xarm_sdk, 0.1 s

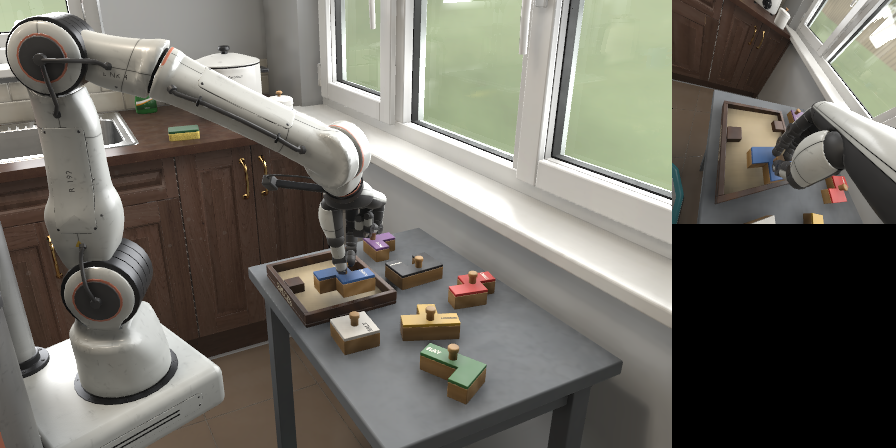R 445 -145 98, 4 2 -100, 81 58 4, 5, tips 21 51 176, 33 76 178, 8 78 178, -15 61 80, -31 59 72. Camera -263 -865 616, 64 66 -40, 71 -70 -3
arm.set_servo_cartesian([445.5, -145.4, 98.4, 177.5, 0.3, 125.6])
arm.set_gripper_position(31)
arm.move_thumb(21.2, 50.7, 175.9)
arm.move_index(33.5, 75.8, 178.0)
arm.move_middle(8.5, 78.2, 177.5)
arm.move_ring(-14.7, 60.8, 79.5)
arm.move_little(-31.2, 59.3, 72.3)

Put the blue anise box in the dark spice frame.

arm.set_servo_cartesian([445.2, -145.4, 98.1, 177.3, 0.2, 125.8])
arm.set_gripper_position(0)
arm.move_thumb(22.8, 64.1, 171.8)
arm.move_index(31.9, 69.1, 175.6)
arm.move_middle(8.3, 71.7, 174.4)
arm.move_ring(-15.0, 61.3, 79.1)
arm.move_little(-30.3, 58.7, 72.7)
